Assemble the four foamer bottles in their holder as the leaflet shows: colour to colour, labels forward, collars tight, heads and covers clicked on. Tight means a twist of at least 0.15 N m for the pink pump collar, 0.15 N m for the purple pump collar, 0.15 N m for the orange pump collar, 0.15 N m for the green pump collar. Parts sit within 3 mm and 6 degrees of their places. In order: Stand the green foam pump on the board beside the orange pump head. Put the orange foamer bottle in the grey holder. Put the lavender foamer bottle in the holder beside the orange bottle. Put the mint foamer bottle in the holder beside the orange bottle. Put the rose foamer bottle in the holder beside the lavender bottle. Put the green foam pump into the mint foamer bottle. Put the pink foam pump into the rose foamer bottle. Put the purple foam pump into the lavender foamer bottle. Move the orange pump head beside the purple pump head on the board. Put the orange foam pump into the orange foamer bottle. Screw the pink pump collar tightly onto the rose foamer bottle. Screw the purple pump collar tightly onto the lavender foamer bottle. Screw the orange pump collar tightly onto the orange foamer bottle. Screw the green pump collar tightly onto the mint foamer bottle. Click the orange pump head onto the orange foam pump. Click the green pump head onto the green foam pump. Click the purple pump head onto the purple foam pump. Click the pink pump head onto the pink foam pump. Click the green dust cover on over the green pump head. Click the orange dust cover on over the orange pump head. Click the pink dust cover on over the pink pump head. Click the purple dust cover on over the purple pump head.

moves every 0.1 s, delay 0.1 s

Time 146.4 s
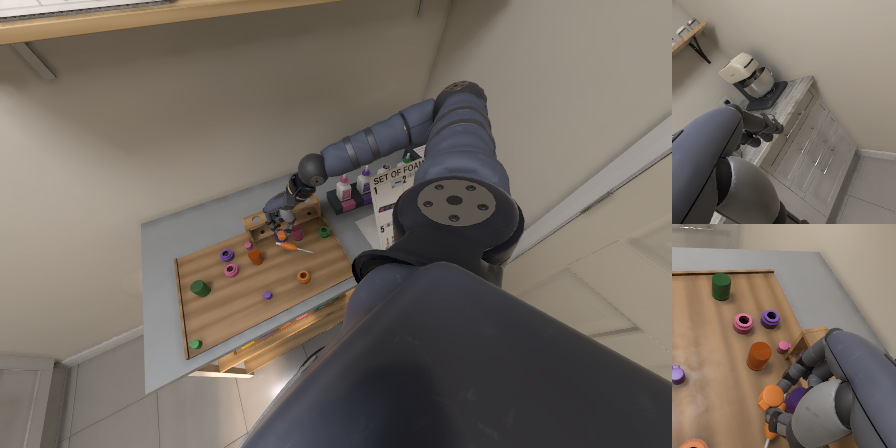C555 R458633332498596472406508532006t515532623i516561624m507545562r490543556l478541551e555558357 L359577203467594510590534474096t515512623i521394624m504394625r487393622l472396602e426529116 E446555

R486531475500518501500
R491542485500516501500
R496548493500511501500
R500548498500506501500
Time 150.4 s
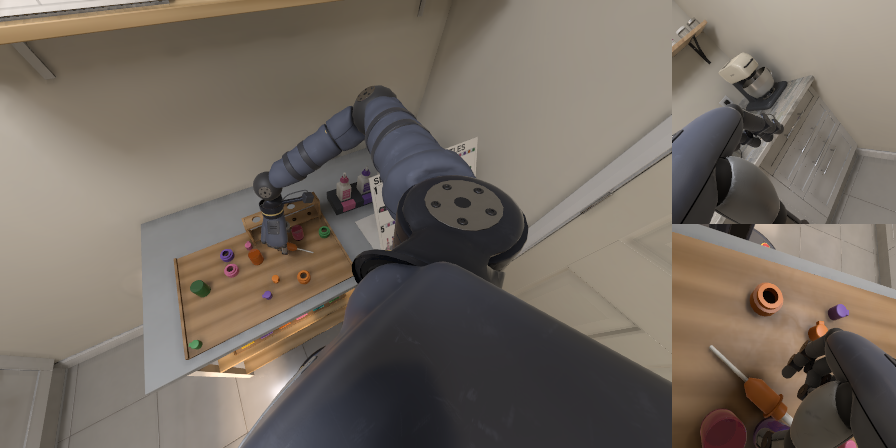C555 R457658344501594534497534406033t515513624i515580625m506543574r490540566l479539559e518560361 L359577203467594510590534474096t515512623i521394624m504394625r487393622l472396602e426529116 E446555

R501520500500500499500t500512500i500488500
R501517500t500510500i500488500
R500513500t500510500i501489500
R500508500t500509500i500494500
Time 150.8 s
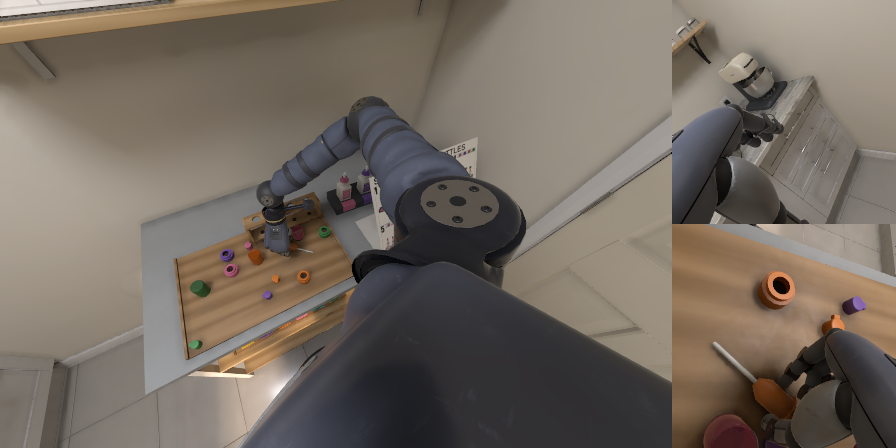C555 R458666344502594534497534406012t515527625i515565626m506543574r490540566l479539559e515564360 L359577203467594510590534474096t515512623i521394624m504394625r487393622l472396602e426529116 E446555

R500503500t500499500i500498500
Rt500506498i500494498m500501499r500500499
Rt501512496i502487496m501500497r500500497l500500497
Rt501517495i502485495l501500497
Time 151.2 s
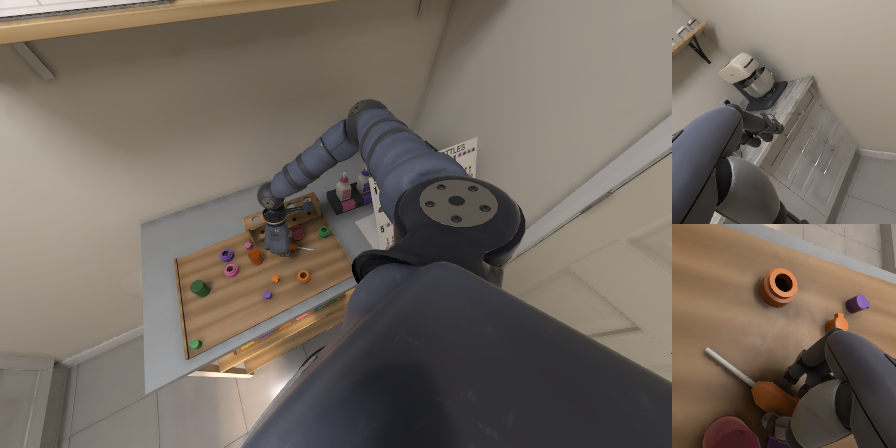C555 R458667344502594534497534406011t515527624i515563625m506544573r490540565l478539559e515565360 L359577203467594510590534474096t515512623i521394624m504394625r487393622l472396602e426529116 E446555

Rm500500497r500500497
Rt501517495i502484495m500500497r500500497l501501498
Rm500500497l501501498
Ri503484495m500500497r500500497l500500498
